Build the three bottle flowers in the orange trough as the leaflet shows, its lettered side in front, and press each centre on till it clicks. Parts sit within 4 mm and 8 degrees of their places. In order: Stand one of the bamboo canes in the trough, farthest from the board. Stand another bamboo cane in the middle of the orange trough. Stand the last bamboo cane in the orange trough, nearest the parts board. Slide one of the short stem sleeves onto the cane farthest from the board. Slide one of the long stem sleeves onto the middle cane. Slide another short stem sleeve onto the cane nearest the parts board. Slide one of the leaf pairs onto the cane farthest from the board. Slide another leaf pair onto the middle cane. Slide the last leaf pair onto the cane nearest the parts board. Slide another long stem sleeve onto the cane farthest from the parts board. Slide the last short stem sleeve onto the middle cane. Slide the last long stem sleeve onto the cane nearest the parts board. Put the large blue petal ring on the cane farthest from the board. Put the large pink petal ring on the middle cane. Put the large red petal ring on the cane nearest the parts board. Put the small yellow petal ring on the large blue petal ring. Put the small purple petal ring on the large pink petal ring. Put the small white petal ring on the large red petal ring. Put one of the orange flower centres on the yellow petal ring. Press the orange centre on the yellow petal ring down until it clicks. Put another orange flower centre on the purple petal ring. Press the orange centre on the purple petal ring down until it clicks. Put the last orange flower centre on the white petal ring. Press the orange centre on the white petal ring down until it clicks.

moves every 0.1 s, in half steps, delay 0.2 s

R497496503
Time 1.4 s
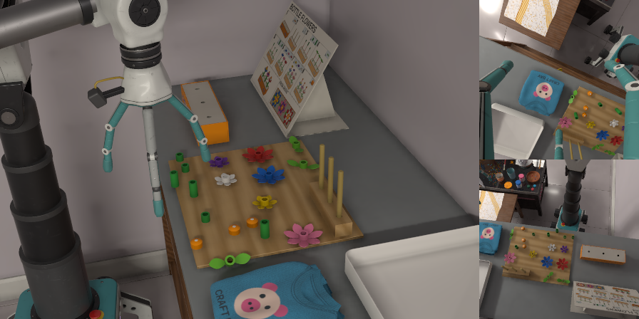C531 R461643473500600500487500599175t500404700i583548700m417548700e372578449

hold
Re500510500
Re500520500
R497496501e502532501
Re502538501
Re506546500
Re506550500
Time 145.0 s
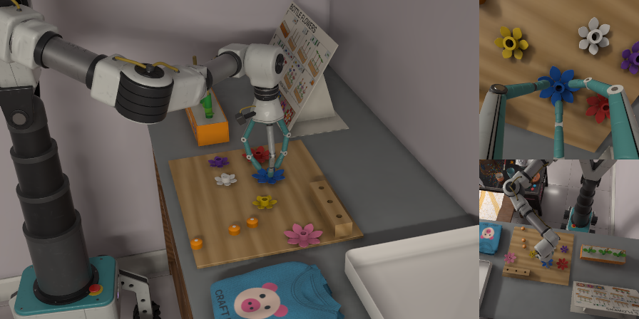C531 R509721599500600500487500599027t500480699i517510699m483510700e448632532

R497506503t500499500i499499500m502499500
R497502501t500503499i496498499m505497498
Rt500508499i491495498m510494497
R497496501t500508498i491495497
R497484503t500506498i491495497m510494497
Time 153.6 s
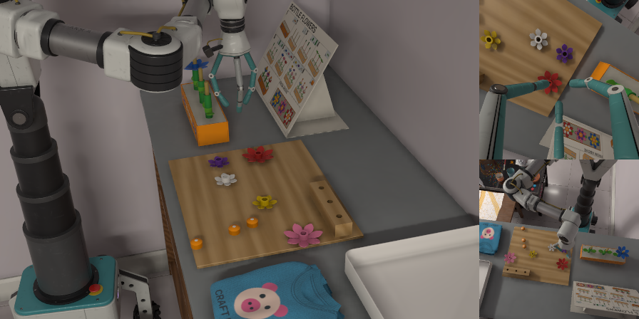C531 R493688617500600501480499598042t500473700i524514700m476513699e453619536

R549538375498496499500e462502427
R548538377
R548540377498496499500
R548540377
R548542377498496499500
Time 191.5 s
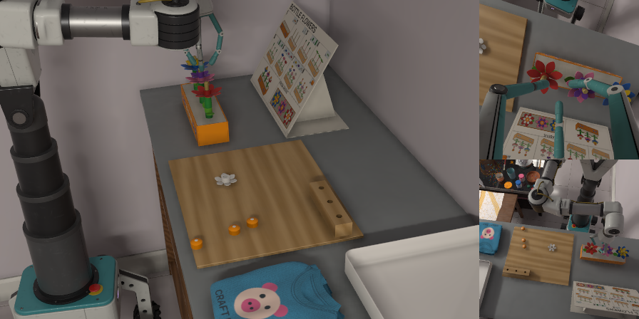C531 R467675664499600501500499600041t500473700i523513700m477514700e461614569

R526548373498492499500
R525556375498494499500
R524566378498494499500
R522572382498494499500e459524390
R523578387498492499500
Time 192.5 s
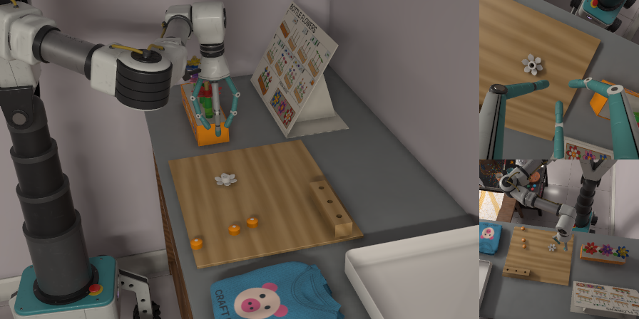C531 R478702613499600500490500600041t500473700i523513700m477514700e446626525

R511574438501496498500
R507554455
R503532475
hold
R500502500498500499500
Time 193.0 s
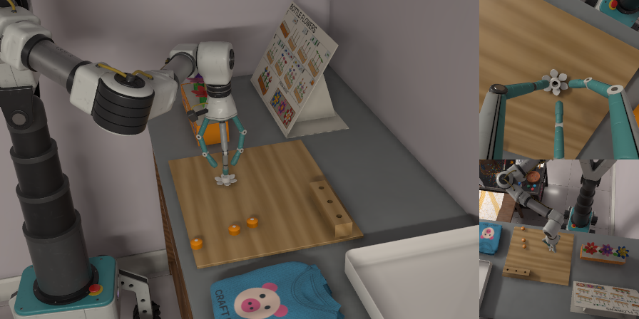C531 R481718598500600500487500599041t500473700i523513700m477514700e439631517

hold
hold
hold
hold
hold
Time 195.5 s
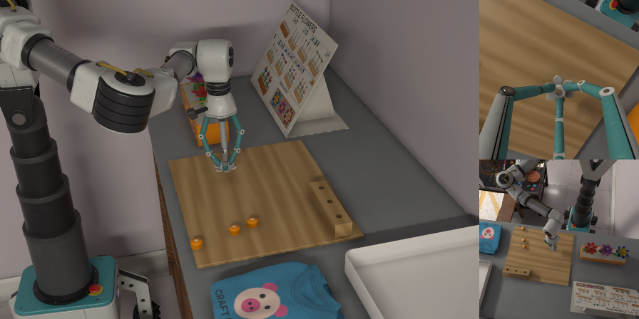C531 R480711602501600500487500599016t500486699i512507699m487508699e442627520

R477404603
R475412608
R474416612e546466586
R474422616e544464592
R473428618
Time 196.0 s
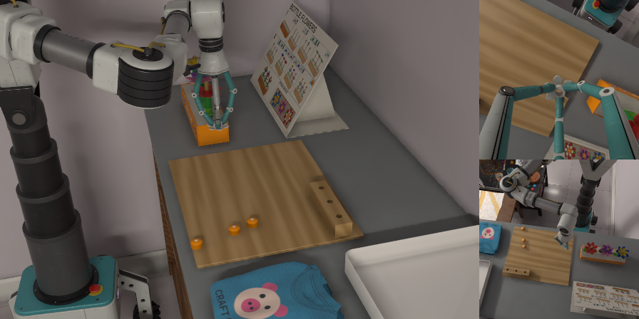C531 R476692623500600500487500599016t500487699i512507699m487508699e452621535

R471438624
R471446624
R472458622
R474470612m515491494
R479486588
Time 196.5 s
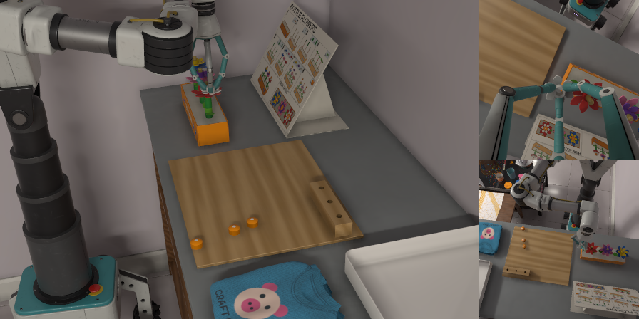C531 R471679648500600499487501599016t500487699i512507699m487508699e460615558

R485496565
R490502537503500499500
hold
R496500505
hold
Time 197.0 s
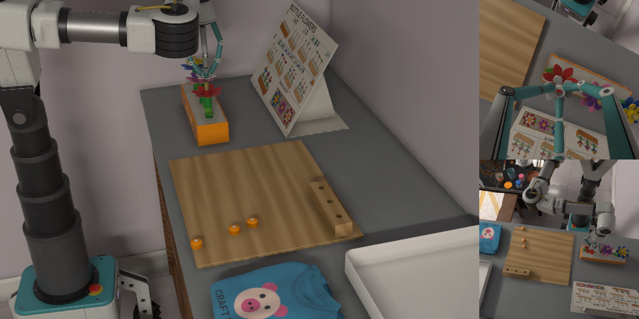C531 R468678661500600500487500599016t500486699i512507699m487508699e461615570

hold
hold
R497508501501502498500
R496518499501504498500
R496524499
R496524500
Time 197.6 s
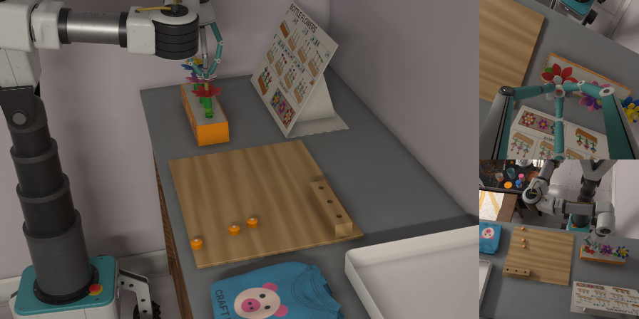C531 R468679661501600501488499599016t500486699i512507699m487508699e461616569

R497530501
R497538501
R499534502
R499522502
Ri486494495m515492494
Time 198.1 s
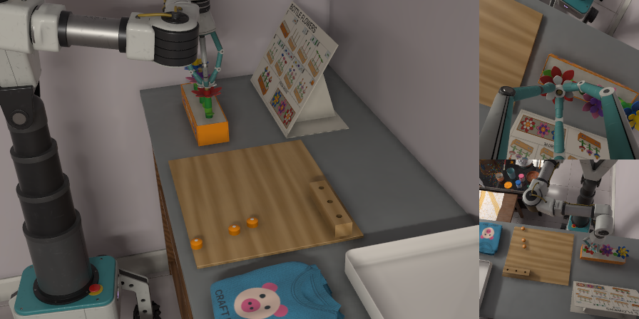C531 R468686660501600501489499599016t500486699i512507699m487508699e460620569

R497502503
hold
hold
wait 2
R497500501
hold
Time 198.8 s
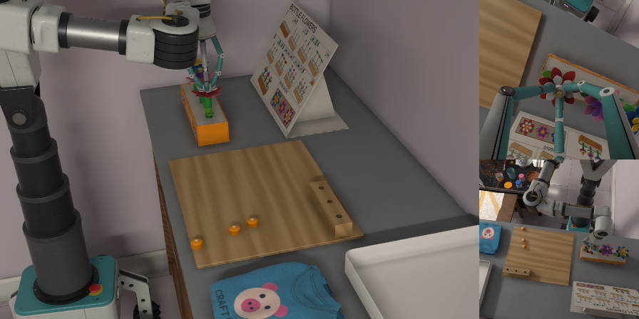C531 R468688661501600501489499599016t500486699i512507699m487508699e460621569

hold
Rt500504499i493497498m508496498
R497502501t500499500i500500501m500500501
R497500501i501500500m499500500
R497498501t500499500i501501500m499501500
R497494501t500498500i502501500m498501500e501490496
R497488501t500497500i503502500m498502500
R497474501t500491500i508505500m492505500
R498464495t500488500i511506500m490506500
R507458471t500490500i509505500m492504500
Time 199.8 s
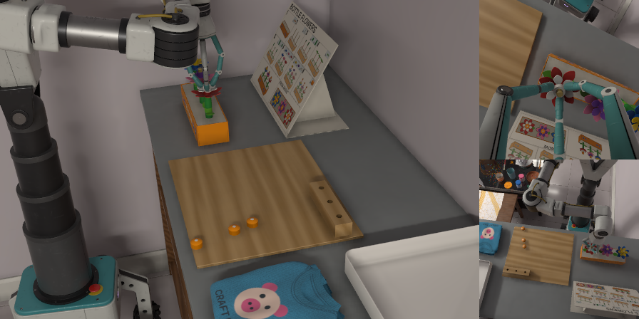C531 R468686660501600501489499599027t500480699i517510699m482511700e460619569

R515462439
R524478406
R527496386
R532512375
R532522373
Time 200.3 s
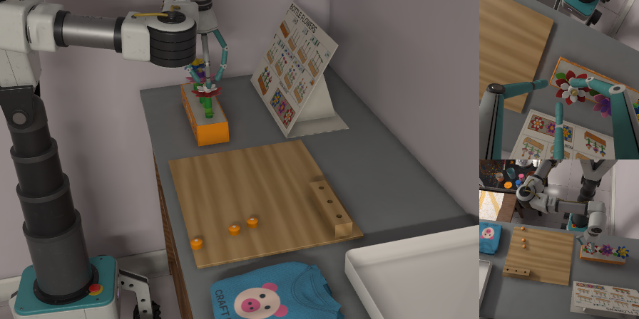C531 R472680647501600501489499599046t500470699i526515699m474515700e459616556

R533528376
R533532378e460504392
R531536377497498501500
R531538377
R530540379
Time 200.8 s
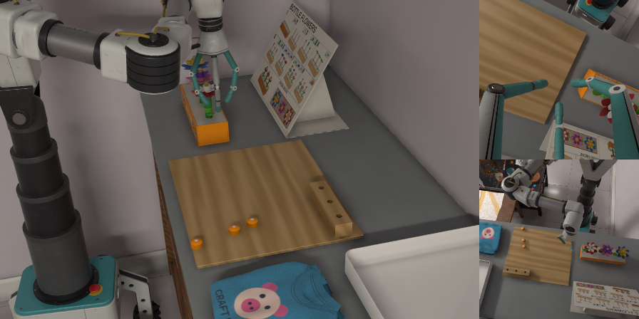C531 R479686621501600501489499599047t500470699i526515699m474515700e452618532

R532544379
R532546379
R532546379
R531548381
R529548381
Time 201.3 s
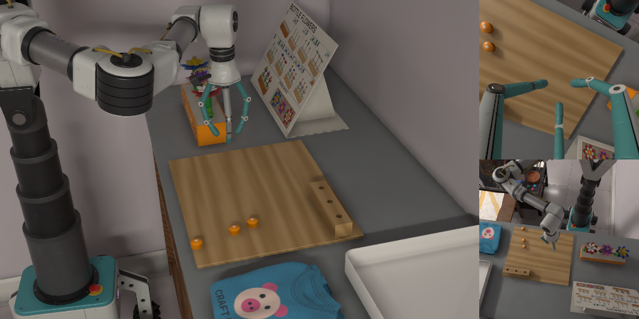C531 R486696595500600501488499599047t500470699i526515699m474515700e440620515

R531550381e449500444
R531552381498498499500
R531554383
R529556387
R526554394
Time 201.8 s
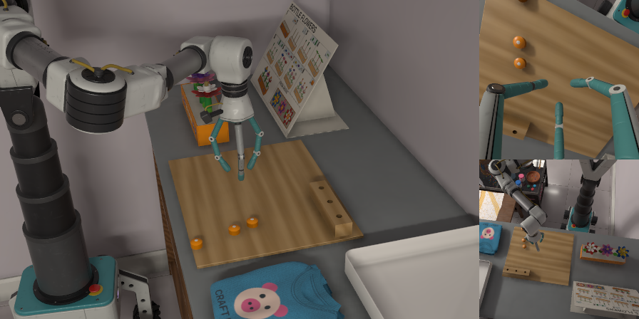C531 R492707570500600500487500599047t500470699i526515699m474515700e430621503

R524550406
R517542429
R513532451
R506518474
hold
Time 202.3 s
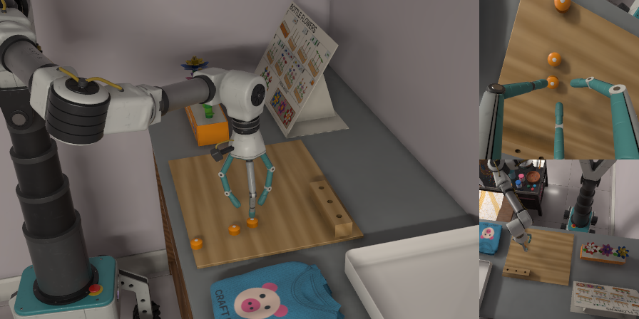C531 R497718551500600500487500599047t500470699i526515699m474515700e424623499

hold
R497498501
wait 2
R496514500t500505501i495497500m505497500
R496528500t500510501i491494500m510494500
R496530500t500512500i490494500m511494500
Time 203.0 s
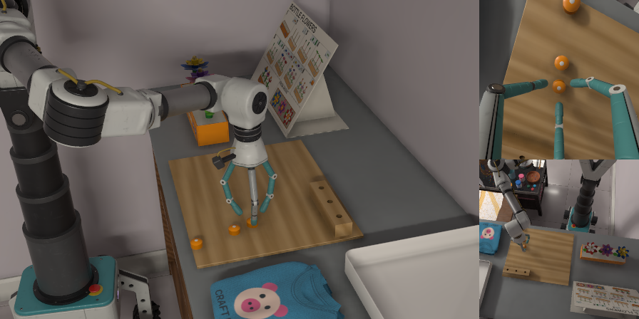C531 R498719550501600500487500599044t500472699i525514699m475515700e424624499

R497520501500500500500t500504499i495497499m505497499
Rt500508497i490494497m510494496
Rt500512496i485492495m514491494
Rt500511497m514492495
R499496504
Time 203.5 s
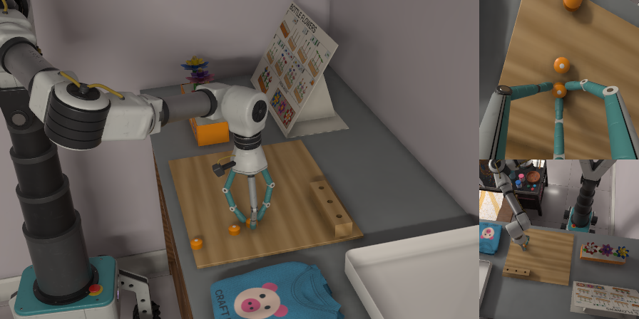C531 R497724549500600500487500599021t500483698i515509699m485508699e424625499

R498484506
R496466509t500508498i489494496m512494496e500484496
R491440529t500506498i491495497m509495497e503476497
R485422550
R478416579
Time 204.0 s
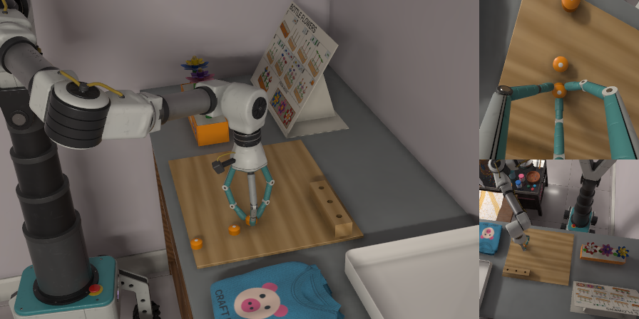C531 R497719551500600500487500599022t500483698i515509699m485509699e424623499

R472418599
R468422614
R466430620
R465436624e547492544
R464442625e552488553
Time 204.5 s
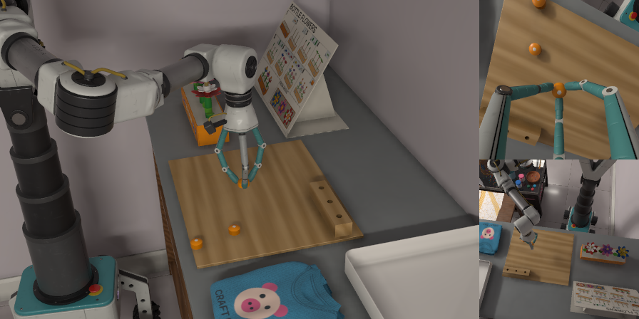C531 R492703570501600500487500599022t500483698i515509699m485509699e430620503

R463446627
R465448628
R464450630
R464454630
R464456632
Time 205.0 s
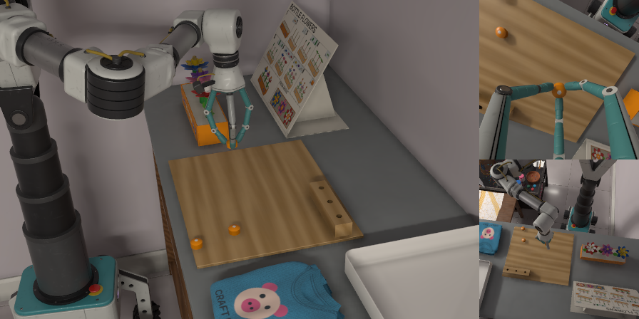C531 R485691599500600500487500599022t500483698i515509699m485509699e442619516

R464458632e552490591
R461460633e550486597
R463462634
R463464634
R463466634
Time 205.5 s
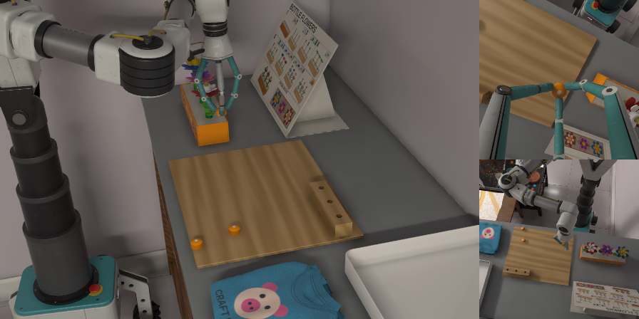C531 R478683627500600500487500599022t500483698i515509699m485509699e454617537

R463468634t500506499i490495497m510496498
R460472635
R460474635
R462474636
R462476636e504480622
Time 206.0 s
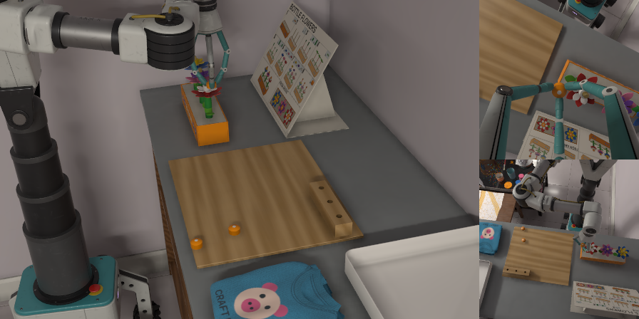C531 R471678655500600500487500599022t500483699i515509699m485509700e460615562

R462480636
R462484636
R462488636
R462494637
R460500635
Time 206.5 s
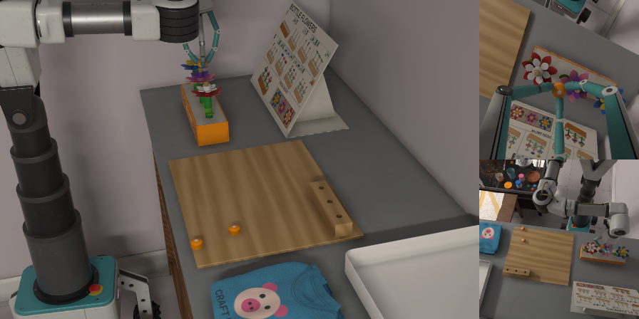C531 R465674680500600499487501599022t500483699i515509699m485509700e460611589

R463508627
R466516614
R475522587
R481522559t500507498i488495496m511494496
R490514532503500499500t500506498i489495496m510494496
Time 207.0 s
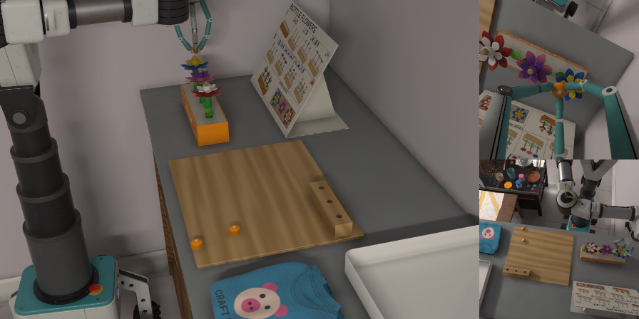C531 R458677705500600499487501599022t500483699i515509699m485509700e452612614

hold
hold
R498500499i490495497m510495497
hold
hold
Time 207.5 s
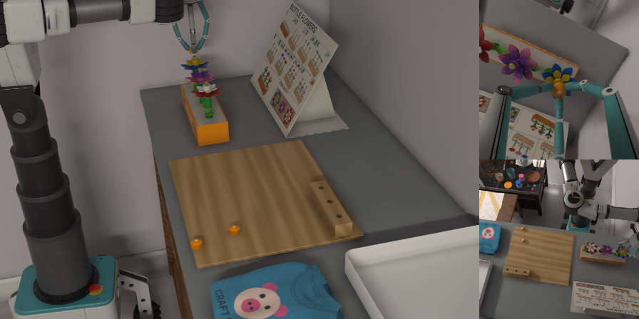C531 R457679710500600500487500599022t500483699i515509699m485509699e450613617

hold
hold
R499496497
hold
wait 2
R496498499
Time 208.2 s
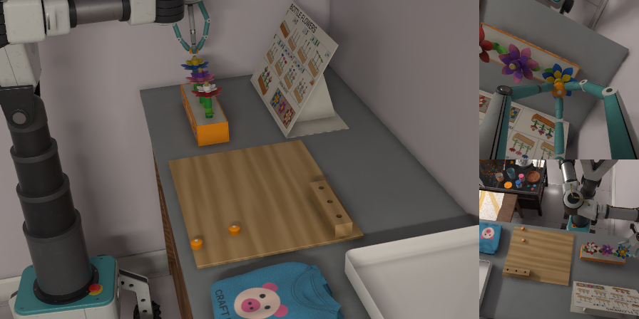C531 R457679709500600500487500599022t500483699i515509699m485509699e450613617

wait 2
R498508499502500501500
R498516499504500501500
R499522497e504510489
R498520499
R497518501502500501500
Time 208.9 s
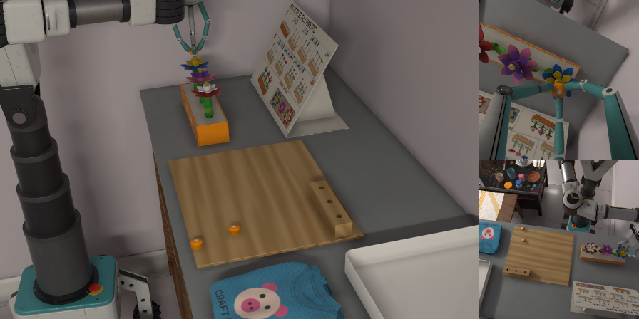C531 R457681709500600502487498599022t500483699i515509699m485509699e450614616

R497514501
R497510501
hold
Rt500505499m511496496
Rt500506499i489495496m512495496
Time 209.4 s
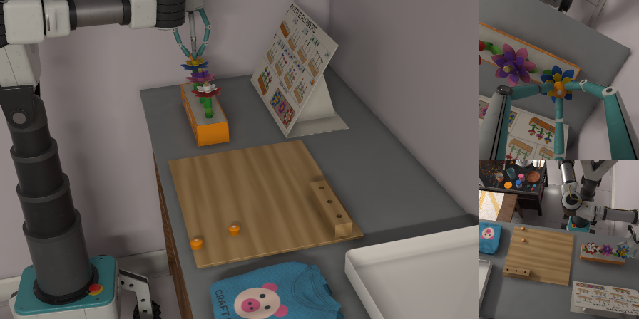C531 R457684709499600502487497599022t500483699i515509699m485509699e451615615

Rt500507498i487494495m513494495
Rt500508498i486493495m514493495
Rt500504499i493497498m507497498
R497502501t500499500i500500501m500500501
Ri501501500m499501500
R498498499t500498500i501501500m499501500
R498494499t500498500i502501499m498501499
R498486499t500497500i502501500
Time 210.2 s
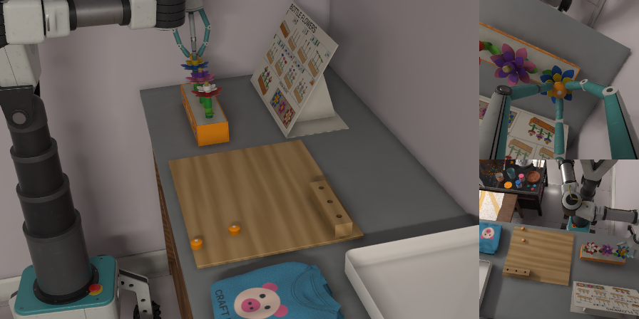C531 R457684709499600502487497599025t500481699i517510699m484510700e451615616

R497484501m498501500
R497482501m498501500
R497486501t500499500i501501500
hold
Rm499500500
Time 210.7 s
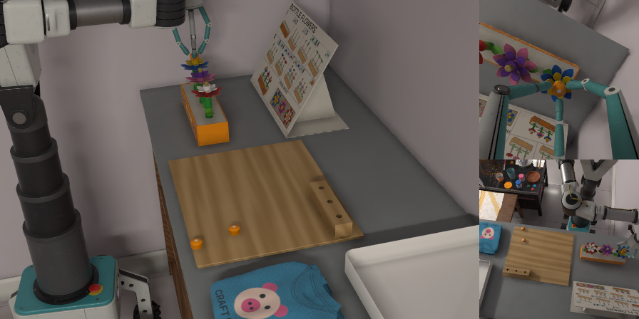C531 R457681709499600503487497599031t500478699i519511699m481511699e451614616

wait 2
R497494501t500504500i497498500m503498500
R497490501
R497488501t500504500i497498500m503498500
R498490499t500504500i497498500m503498500
R498492499i497498500m503498500
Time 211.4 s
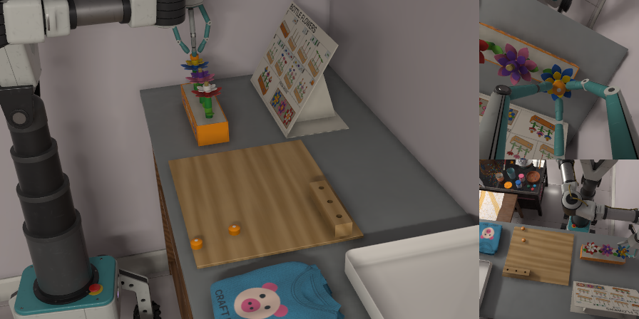C531 R457680709499600503487497599025t500481699i517510699m483510699e451613616

R498492499t500504500i497498500m503498500
R497496501t500504500i497498500m503498500
Ri497498501m503498501
R497502501t500504501i497498501m503498501
R498504499t500504500i496498500m504498500
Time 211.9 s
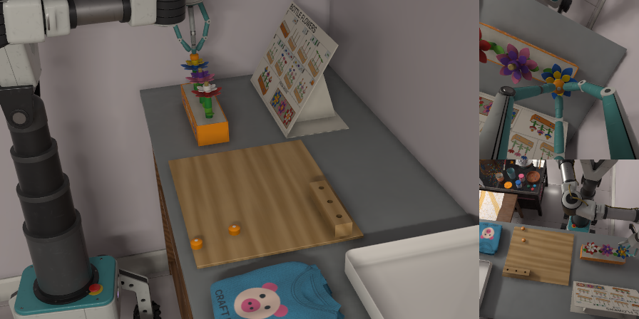C531 R457679709499600503487497599014t500488699i512507699m488507699e451613616

R498510499t500505500i495497500m505497500
R497516501t500505500i495497500m505497500
R497522501t500504500i495497500m505497500
R496528500t500502499i497498498m503498498
R498530499t500505497i491495496m509495496
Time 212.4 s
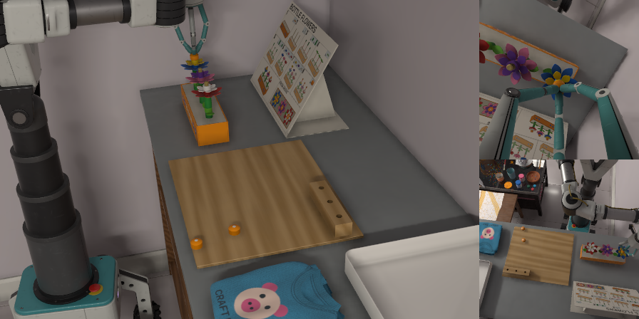C531 R457680710499600503487497599003t500493700i507504700m493505700e451614616

R498526499t500506498i490494496m510494496
R500514500
R497502501
R499494502t500506498
R497488503
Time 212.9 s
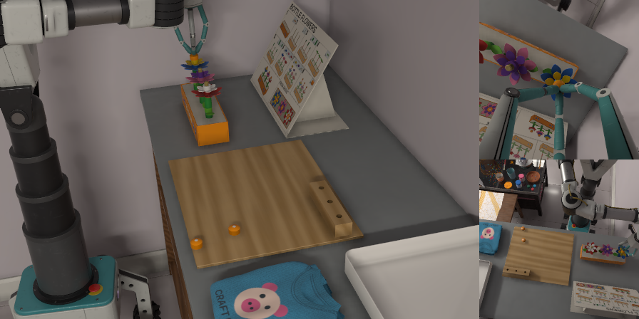C531 R457681709500600503487497599003t500494699i507505699m493505699e450614616

R496486500
R496488500t500506498i492495497m508495497
Rt500507498i490494496m510494496
Rt500508497i489494495m511493495
Rt500510496i487493494m512493494
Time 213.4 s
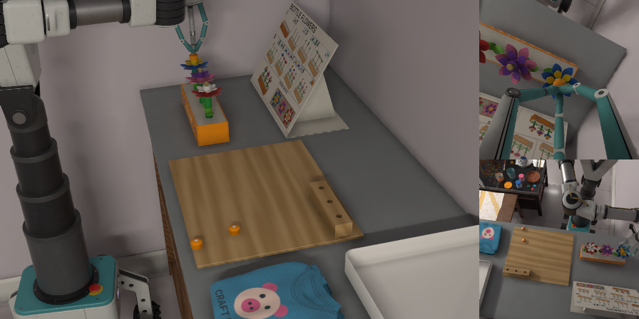C531 R457679709499600503487497599000t500495699i505503699m495503699e451613616

Rm513492494
R496490499t500506497i490494495m510494495
R498474495t500494500i503501499m497501499
R503462475t500480501i516509501m483509501
R509454443t500477501i521513501m479512501e527478448
R517460408e539482410
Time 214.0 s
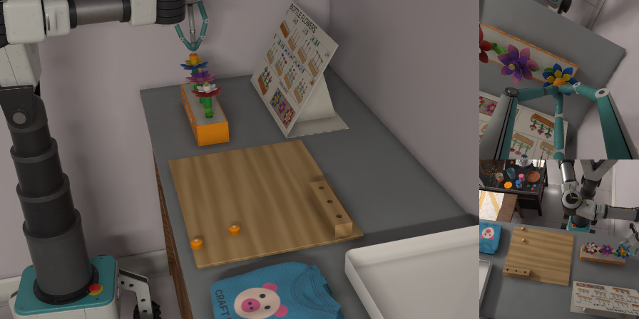C531 R457676709499600503487497599010t500487699i509505698m491505698e451612615

R521474379
R523492365
R524504361497500501500
R524512361
R524516361
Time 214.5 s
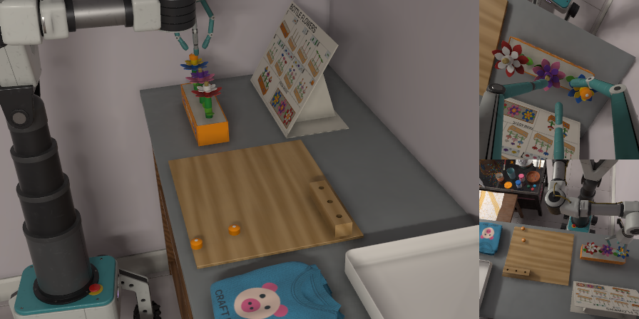C531 R461672685500600503487497599047t500470699i526515699m474515699e459611592

R523522363
R523524363e500516369
R523528365e491512368
R524528366
R524532368
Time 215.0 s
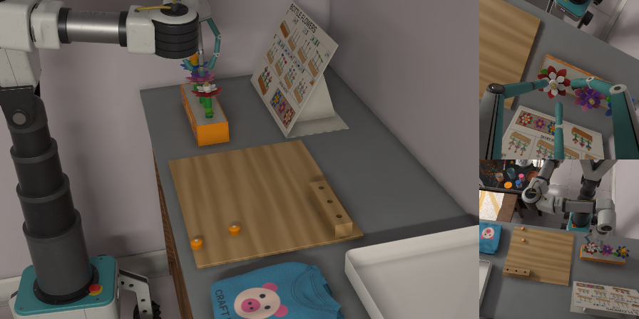C531 R467677653499600502487498599047t500470699i526515699m474515699e460615564

R524534368498500499500
R524536368
R522536367
R522538367
R521538369
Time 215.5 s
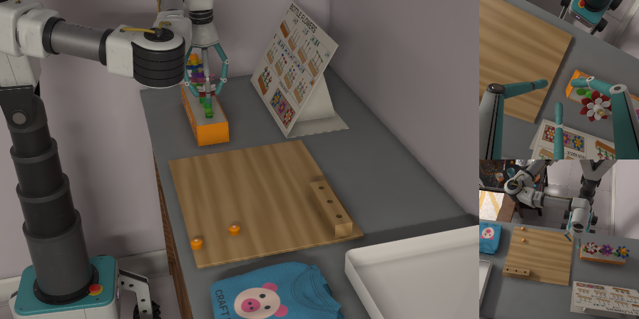C531 R472684628500600502487498599047t500470699i526515699m474515699e453619537

R523538369
R523540369496500499500e438500401
R523542369
R523544369
R523542369
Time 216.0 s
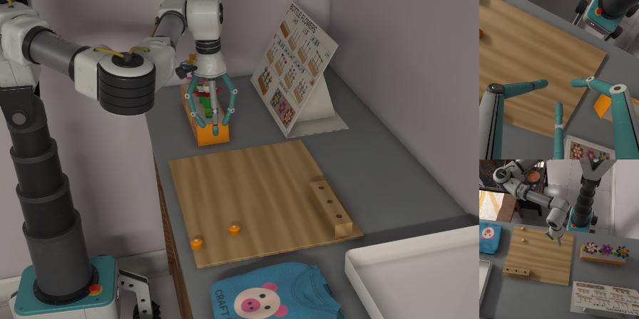C531 R477693600500600501487499599047t500470699i526515699m474515699e441620515

R523544369
R522546371
R524548372
R522552373
R522554373498500499500e443492454
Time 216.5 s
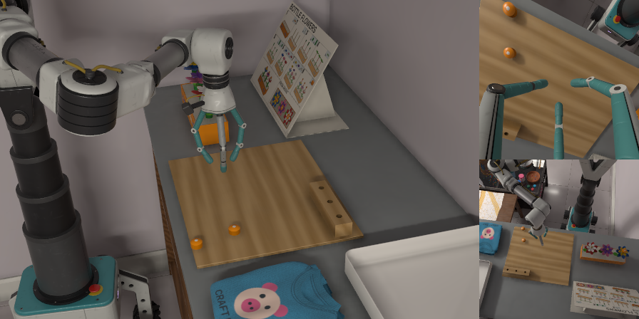C531 R482704570500600501487499599047t500470699i526515699m474515699e426620500

R522554378
R520554388
R516550410
R509544437
R506530464
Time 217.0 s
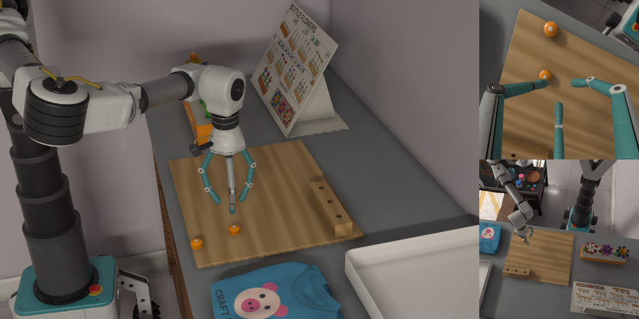C531 R487715546500600501487499599047t500470699i526515699m474515699e416620492

hold
hold
hold
R497498501
hold
hold
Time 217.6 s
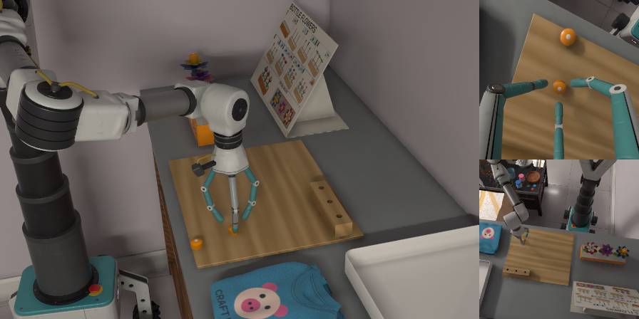C531 R487719543500600500487500599047t500470699i526515699m474515699e415621492

hold
R499496504
R498496506
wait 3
R499514504t500502500i498499500m502499500
R499528504t500507500i493496500m507496500
R497532503t500511500i490494500m510495500
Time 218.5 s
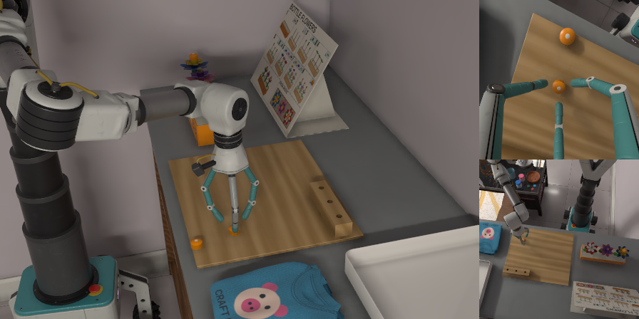C531 R487719543500600500487500599046t500471699i526515699m474514699e415621492

R497522501t500510500i491494500m509495500
Rt500503500i495497499m505497499
Rt500501500i500501500m500500501
Rt500503499i496498499m504498499
R497496501t500508498i490495497m510495497
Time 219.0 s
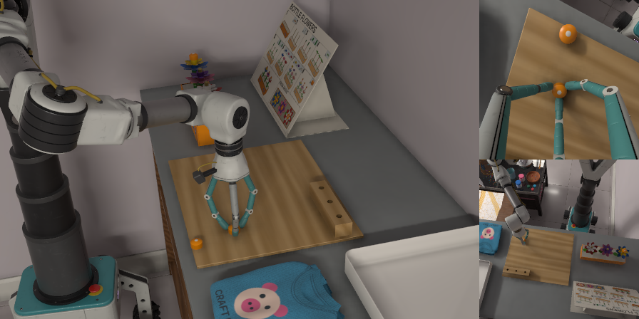C531 R487723544500600500487500599025t500481699i517509699m484509699e416623493

R497482503t500511496i486491495m515492494
R496464509t500510497m514492495
R494438528m513492495
R490420552
R483412581
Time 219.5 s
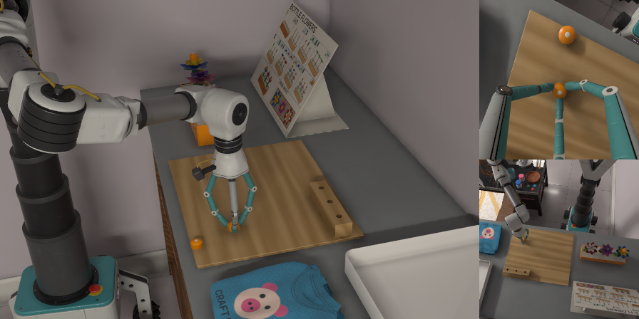C531 R487719545500600500487500599021t500484698i515509699m485509699e415621492

R480414602e538484523
R477422615
R475428624
R474436627
R475440630
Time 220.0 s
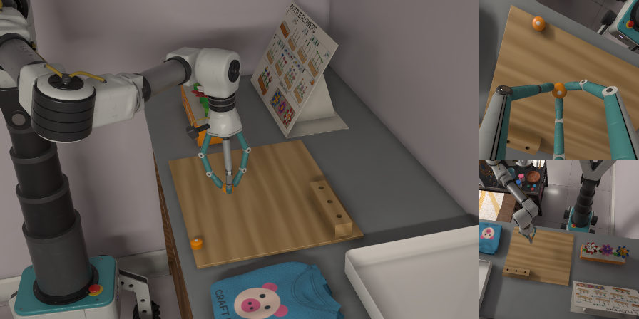C531 R484703565500600500487500599021t500483698i515509699m485509699e423619497

R473446631
R474448634e569494570
R474452634
R473456635
R473458635
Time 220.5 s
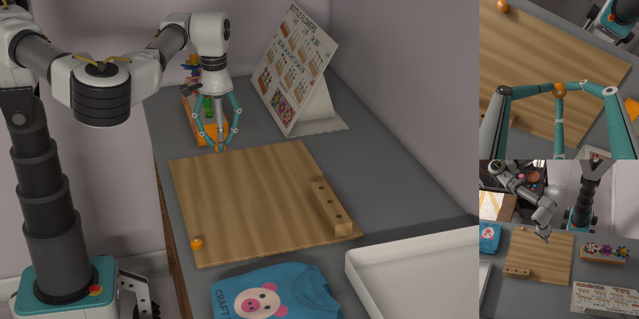C531 R479692592500600500487500599021t500483698i515509699m485509699e437618510

R472460637
R472462637
R470464637
R472466637e550486614
R472468637
